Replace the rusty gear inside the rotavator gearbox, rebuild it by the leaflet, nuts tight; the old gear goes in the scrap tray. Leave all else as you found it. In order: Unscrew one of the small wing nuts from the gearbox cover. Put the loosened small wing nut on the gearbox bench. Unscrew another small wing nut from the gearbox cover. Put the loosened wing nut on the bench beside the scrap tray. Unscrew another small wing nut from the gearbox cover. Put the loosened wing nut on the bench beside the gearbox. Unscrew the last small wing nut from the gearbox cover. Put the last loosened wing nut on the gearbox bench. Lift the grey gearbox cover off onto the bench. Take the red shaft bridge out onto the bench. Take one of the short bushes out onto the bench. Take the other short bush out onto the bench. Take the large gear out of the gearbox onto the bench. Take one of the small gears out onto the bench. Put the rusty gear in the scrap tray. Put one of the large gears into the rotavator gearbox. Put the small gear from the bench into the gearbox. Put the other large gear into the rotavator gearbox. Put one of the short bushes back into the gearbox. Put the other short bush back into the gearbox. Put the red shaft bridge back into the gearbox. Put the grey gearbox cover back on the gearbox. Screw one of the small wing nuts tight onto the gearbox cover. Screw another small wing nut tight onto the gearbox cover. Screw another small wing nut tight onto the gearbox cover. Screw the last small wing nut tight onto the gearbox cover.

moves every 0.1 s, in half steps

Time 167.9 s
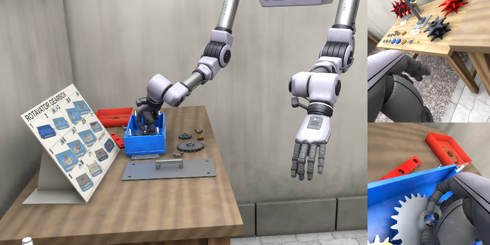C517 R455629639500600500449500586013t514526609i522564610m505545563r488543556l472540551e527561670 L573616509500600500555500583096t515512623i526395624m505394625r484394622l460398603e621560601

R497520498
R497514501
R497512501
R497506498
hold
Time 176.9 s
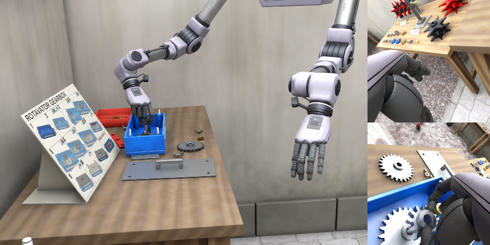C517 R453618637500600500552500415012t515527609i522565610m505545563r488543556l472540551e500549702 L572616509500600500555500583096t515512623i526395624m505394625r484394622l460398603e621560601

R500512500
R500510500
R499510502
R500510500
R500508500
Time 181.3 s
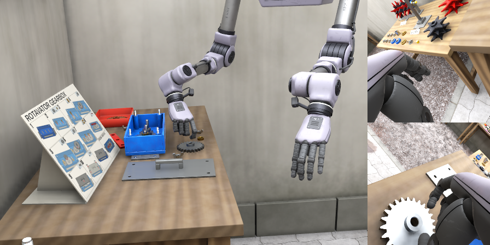C517 R494630619500600500537500407024t516519609i523573610m505543574r489540566l473538559e535565698 L573616509500600500555500583096t515512623i526395624m505394625r484394622l460398603e621560601

R509512497
hold
R500500500
hold
R500502500
R501514503
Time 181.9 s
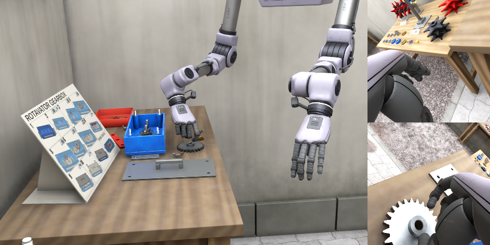C517 R495632618500600500537500407024t516519609i523573610m505543574r489540566l473538559e537566697 L572616509500600500555500583096t515512623i526395624m505394625r484394622l460398603e621560601

R502528504
R502532504
R502526501t500503499i500498500
R500514500t500506499i500495500
R500506500
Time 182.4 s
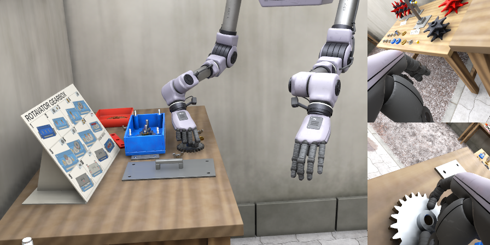C517 R496638619500600500537500407019t516522608i523570609m505543574r489540566l473538559e537566696 L572616509500600500555500583096t515512623i526395624m505394625r484394622l460398603e621560601

Ri500495500
Rt500498500i500496500
Rt500496501i500496501
Ri500496501
Ri500496501
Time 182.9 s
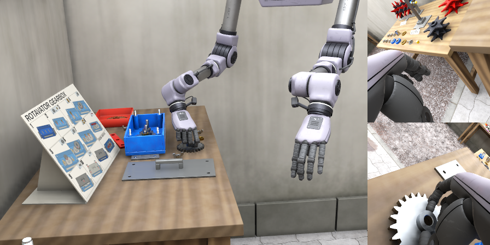C517 R496638618500600499537500407017t516521608i522564610m505543574r489540566l473538559e537566696 L572616509500600500555500583096t515512623i526395624m505394625r484394622l460398603e621560601

Ri500495500
Rt500505499i500496498r500500499
Rt501514496i499489494m500500497r500500497l500500498
Rt502522493i499483489
Rt502521492i498481488m500500497r500500497l500500497
Rt502522491i498478487m500500497r500500497
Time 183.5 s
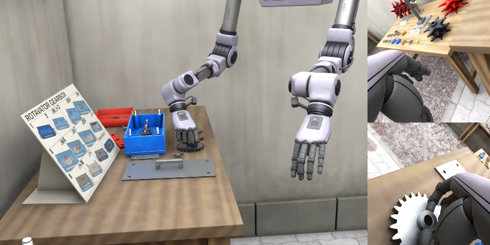C517 R496638618500600500537500407013t515525608i522563609m505543571r489540563l473538557e537566696 L572616509500600500555500583096t515512623i526395624m505394625r484394622l460398603e621560601

R501500503m500500497l500500498
R499490502m500500497r500500497l500500498
R498474503i498478486m500500497l500500498
R487448508500498500500t504522490i498478485m500500497r500501497l500501498
R477426516500496500500
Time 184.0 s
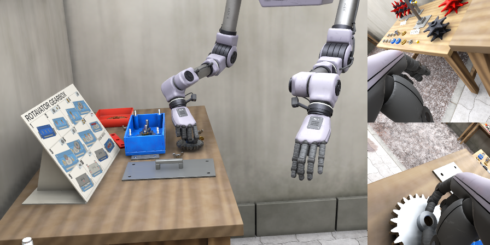C517 R495633620500600500537500407012t513526609i522563611m505543566r489540559l473538554e536565699 L573616509500600500555500583096t515512623i526395624m505394625r484394622l460398603e621560601

R465404525500494500500m500500497r500501498l500501498
R458398532500492500500
R443410547500488500500t505522490i498477484m500501498r500501498l500501498
R429432559501486498500
R415460569501484498500
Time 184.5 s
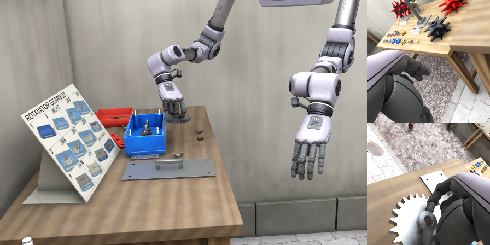C517 R482611630500600500545500411013t514526609i522563611m505544563r488542556l472540551e517556714 L573616509500600500555500583096t515512623i526395624m505394625r484394622l460398603e621560601

R410484573500482500500
R411504576500484500500
R413514572500488500500
R420524565500492500500
R436526551
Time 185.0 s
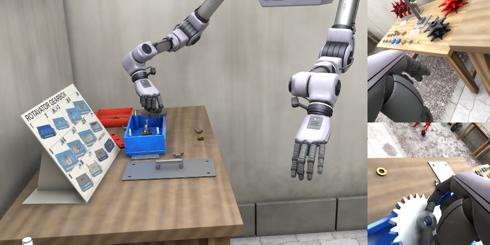C517 R461612648500600500556500417013t514526609i522563611m505544563r488542556l472540551e500542720 L572616510500600500555500583096t515512623i526395624m505394625r484394622l460398603e621560601

R457522537502498501500
R473512523502498501500
R487502508
hold
hold
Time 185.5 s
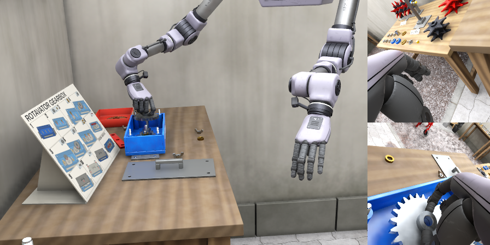C517 R453617655500600500557500418013t514526609i522563611m505544563r488542556l472540551e498542718 L573616509500600500555500583096t515512623i526395624m505394625r484394622l460398603e621560601

R500502500500506500500t506522490m500501499r500501500
R500508500500512500500
R500510500
R501510498
R499510497
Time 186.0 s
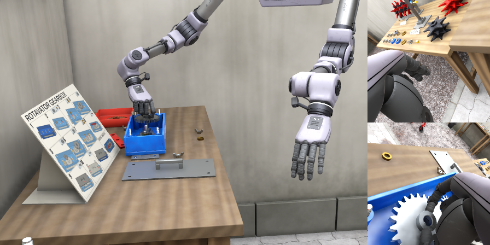C517 R453619655500600500553500415013t515525609i522563611m505545562r488543556l472540551e499543718 L573616510500600500555500583096t515512623i526395624m505394625r484394622l460398603e621560601

R500508500
R500504500
R500500500
hold
hold
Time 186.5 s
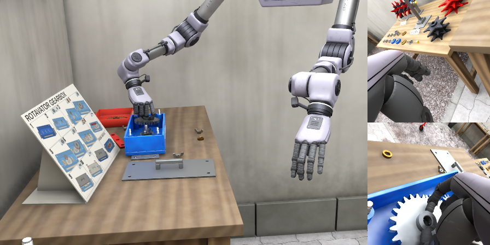C517 R453621655500600500553500415013t515525609i522563611m505545562r488543556l472540551e499543717 L572616509500600500555500583096t515512623i526395624m505394625r484394622l460398603e621560601

R500510500
R500522500
R500524500
R502520501
R502516501
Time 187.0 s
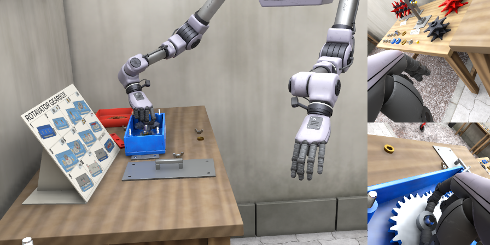C517 R453626655500600500553500415013t515525609i522563611m505545562r488543556l472540551e500546713 L572616509500600500555500583096t515512623i526395624m505394625r484394622l460398603e621560601

R502514501
R502508501
hold
hold
R500502500t503512496i499487493
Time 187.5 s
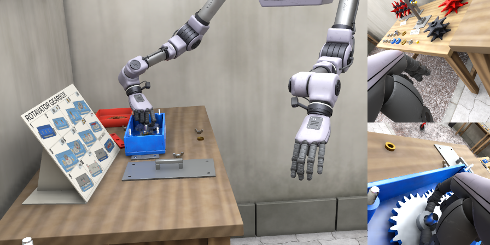C517 R453628655500600500553500415013t515525609i522563611m505545562r488543556l472540551e500547711 L572616509500600500555500583096t515512623i526395624m505394625r484394622l460398603e621560601

Rt500499500i500499500
Ri500501500
Rt500499500
Rt500499500i500501500
Rt500499500i500501500
Rt500495500i500505500m500500501
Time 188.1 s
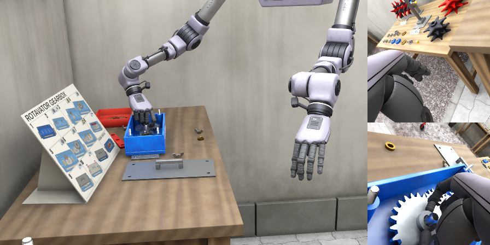C517 R453628655500600500553500415017t515523609i522565610m505545562r488543556l472540551e500547711 L572616509500600500555500583096t515512623i526395624m505394625r484394622l460398603e621560601

Rt500491499i501511499m500499505r500498505l500499504
Rt500491500i501512499m500499506r500497506l501498505
Rt501496499i501509499m500500506r500498507l501498506
Rt501502500m500500506r500499506l500499504
Ri500498500m500499506l500500504
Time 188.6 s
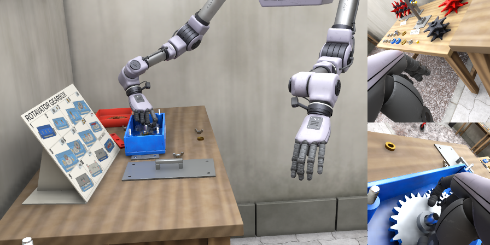C517 R453628655500600500553500415031t515515608i524577609m505544569r489540562l473538557e500547711 L572616509500600500555500583096t515512623i526395624m505394625r484394622l460398603e621560601

Rt500505499i500496499l500500502
Rt501514497i499486496m500500499r500500499l500500499
Rt500502500i500499501m500500501r500500501l500500501
Rt500504500i500497500m500500501r500500501l500500501
Rt499495501i500505502l500500501
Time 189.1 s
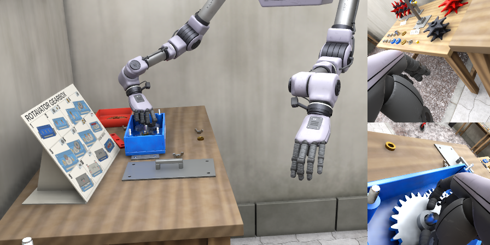C517 R453628655500600500553500415019t516523608i523571609m505543574r489540566l473538560e500547711 L572616509500600500555500583096t515512623i526395624m505394625r484394622l460398603e621560601

R500498500i500502501
hold
hold
R502492501i500501500
R502476501
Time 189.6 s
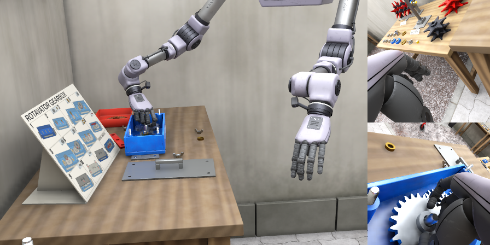C517 R453627655500600500553500415024t515519608i523573610m505543574r489540566l473538560e500546712 L572616509500600500555500583096t515512623i526395624m505394625r484394622l460398603e621560601

R501458510
R501444524
R503438547
R506434571500498500500
R512438589498496499500
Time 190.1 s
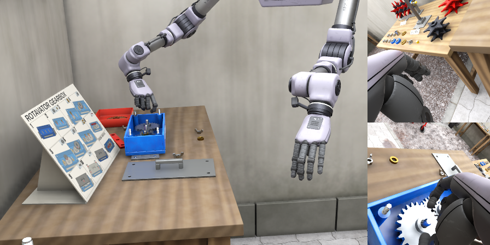C517 R454613664499600500553501415024t515519608i523574610m505543574r489540566l473538560e496532730 L572616509500600500555500583096t515512623i526395624m505394625r484394622l460398603e621560601

R515448602499494497500
R514482600499492497500
R511528593500492500500
R510566580500494500500
R509590568
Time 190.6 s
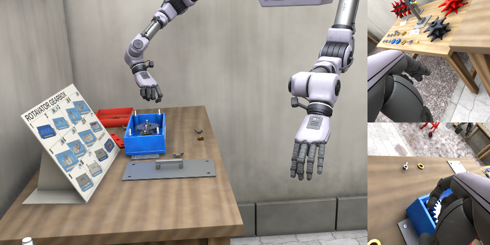C517 R457613689499600500558500419024t515519608i523574610m505543574r489540566l473538560e491512742 L572616509500600500555500583096t515512623i526395624m505394625r484394622l460398603e621560601

R507594552501498498500
R506584539
R504568531
R503546521502498501500
R501524513
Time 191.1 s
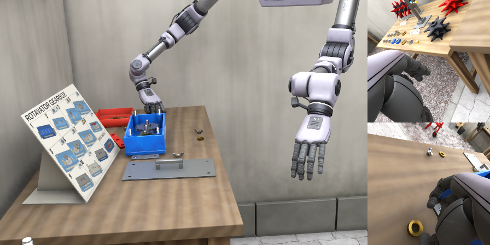C517 R459633699500600500559500419024t515519608i523574610m505543574r489540566l473538560e500533735 L573616509500600500555500583096t515512623i526395624m505394625r484394622l460398603e621560601

hold
hold
hold
R498516499
R498532499
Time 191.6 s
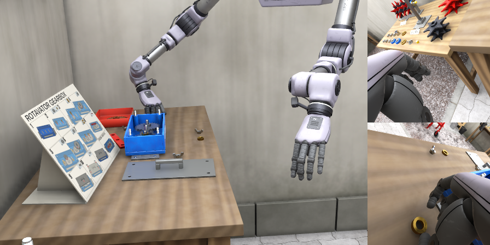C517 R459634700500600500560500420024t515519608i523574610m505543574r489540566l473538560e500535733 L572616509500600500555500583096t515512623i526395624m505394625r484394622l460398603e621560601

R501536498
R501528498t500503500i500498500
R500514500t500506500i499495500
hold
Ri499496500
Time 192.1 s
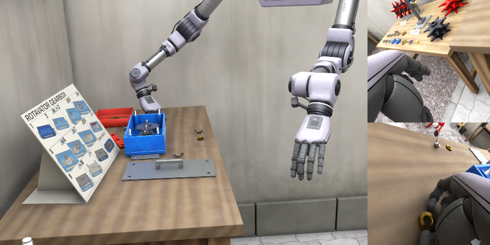C517 R459641699500600500559500420018t515524608i523570609m505543574r489540566l473538560e501540727 L572616509500600500555500583096t515512623i526395624m505394625r484394622l460398603e621560601

Ri499496500
Ri499496500
Rt500501501i499496501
Rt500502501i499496501
Rt500503501i499496501
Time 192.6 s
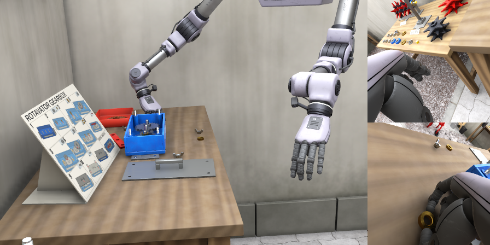C517 R459641700500600500560500420013t515526608i522564609m505543574r489540566l473538560e501540727 L572616509500600500555500583096t515512623i526395624m505394625r484394622l460398603e621560601

R500504500t500504500i500498500
Rt500501499i500499499m500500499r500500499
Rt501502499i500497499m500500497r500500497l500500498
Ri500497499
Rm500500497r500500497l500500497
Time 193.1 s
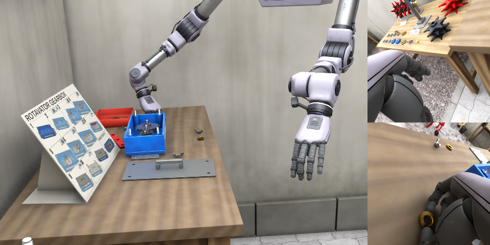C517 R459641700500600500560500420011t516527608i522563609m505543572r489540564l473538558e501540726 L572616509500600500555500583096t515512623i526395624m505394625r484394622l460398603e621560601

R503500499t500503500i500497500m500500497r500500497
R503490499
R500476496i500497499m500500497r500501498l500500498
R495456482500502500500
R493438462t501504499i500496498m500501498r500501498l500501498
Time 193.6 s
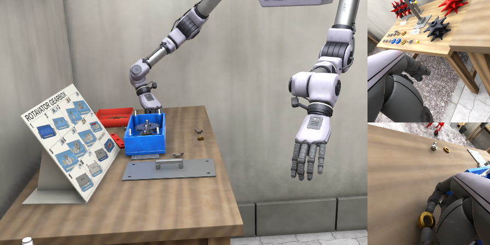C517 R459636698500600500559500419011t515527608i522563609m505543568r489541560l473538555e500536732 L572616509500600500555500583096t515512623i526395624m505394625r484394622l460398603e621560601

R495422445500504500500
R495414435498506499500
R495410427498506499500
R495412423498506499500
R495424416498506499500
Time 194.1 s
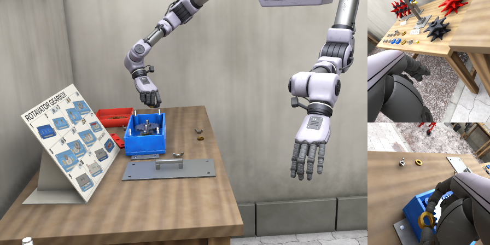C517 R457614681500600501555501417011t515527608i522563609m505544567r488541559l473539554e493519740 L572616509500600500555500583096t515512623i526395624m505394625r484394622l460398603e621560601

R492440409498508499500
R491468399498512499500
R491496389500514500500
R491528392499512502500
R491548399499508502500
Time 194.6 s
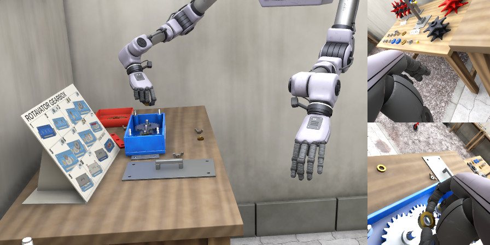C517 R455608654500600500547500412011t515527608i522563609m505544567r488541559l473539554e496535727 L572616509500600500555500583096t515512623i526395624m505394625r484394622l460398603e621560601

R492554416
R495552430500502500500
R497540453
R498526470
R499512487
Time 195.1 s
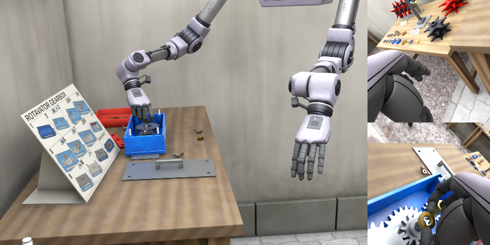C517 R453619637501600500545500411011t515527608i522563609m505544567r488541559l473539554e501549704 L572616509500600500555500583096t515512623i526395624m505394625r484394622l460398603e621560601

hold
hold
hold
R499506502
R500512500
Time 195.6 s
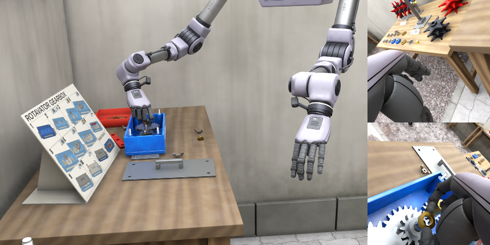C517 R453620637500600500545500411011t515527608i522563609m505544567r488541559l473539554e502550703 L572616509500600500555500583096t515512623i526395624m505394625r484394622l460398603e621560601

R500514500
R500514500
R500514500
R500516500
R500516500
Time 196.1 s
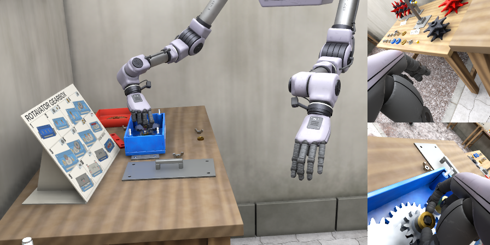C517 R453624637500600500545500411011t515527608i522563609m505544567r488541559l473539554e502550701 L572616509500600500555500583096t515512623i526395624m505394625r484394622l460398603e621560601

R500514500
hold
R500502500
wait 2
Rt500502500i500498500
Rt500501500i500499500
Rt500499500i500501500
Rt500499500
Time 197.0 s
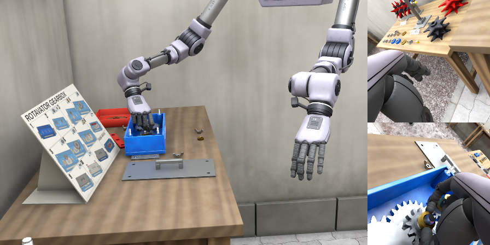C517 R453626637500600500545500411013t515526608i522564609m505544567r488541559l473539554e502551699 L572616509500600500555500583096t515512623i526395624m505394625r484394622l460398603e621560601

Rt500498500i500501500
Ri500502500
Rt500494500i500506500
R500500500t500494500i501509500m500499504r500499503l500499503
Rt500497500i501508500m500499505r500499505l500499504
Ri500503500m500500505r500499506l500499504
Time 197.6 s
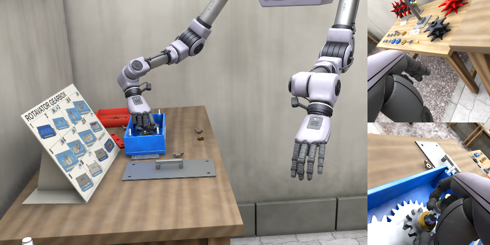C517 R453626637500600500545500411023t515520608i523572609m505543570r489540561l473538556e502551699 L572616509500600500555500583096t515512623i526395624m505394625r484394622l460398603e621560601

Rm500500504l500500503
Rt500501500i500499500
R500490500r500500501
R500474500m500500501
R519464503500502500500
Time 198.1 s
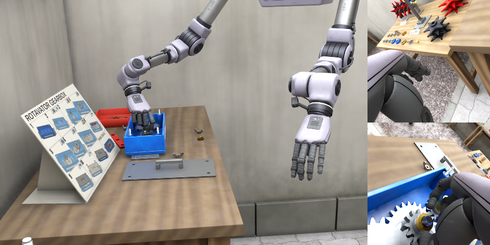C517 R453623637500600500545500411021t515521608i523572609m505543574r489540566l473538559e502550701 L572616509500600500555500583096t515512623i526395624m505394625r484394622l460398603e621560601

R552462505t500499500
R586470508500504500500
R606482509500506500500
R618496510500506500500
R619508508498508499500
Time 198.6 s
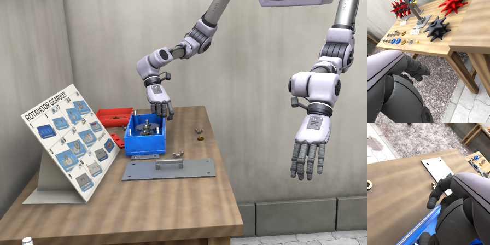C517 R475617639499600501541501409022t515520608i523572609m505543574r489540566l473538559e513552720 L572616509500600500555500583096t515512623i526395624m505394625r484394622l460398603e621560601

R612524508498508499500
R604546508
R588560507501502498500
R573564505501502498500
R550554504500502500500
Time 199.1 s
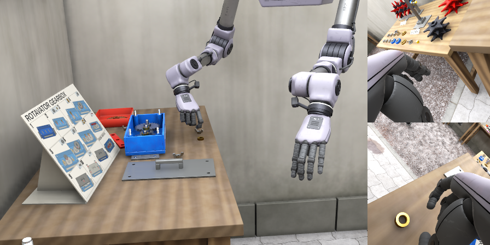C517 R500627641500600500537500407022t515520608i523572609m505543574r489540566l473538559e537559723 L573616509500600500555500583096t515512623i526395624m505394625r484394622l460398603e621560601

R531538503
R518520502
R507508500
hold
hold
